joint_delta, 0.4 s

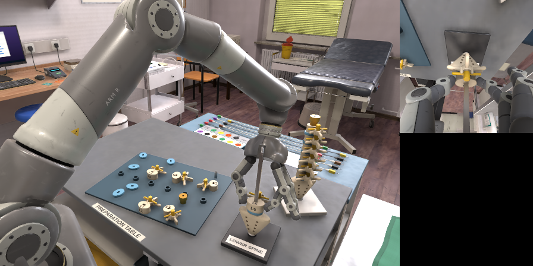R joints -18 44 -19 84 -26 91 37, 589 -1 915, -36 -22 -91, 47 -88 3, 44, tips 0 -36 176, 30 98 175, 0 32 178, -30 106 171. Torso joints 720. Base. Camera 111 -409 1405, 52 74 -43, 82 -57 1

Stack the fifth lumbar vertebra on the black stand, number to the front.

R500501500499499501499608t500444500i500525484m500558500r500517487 B500500500
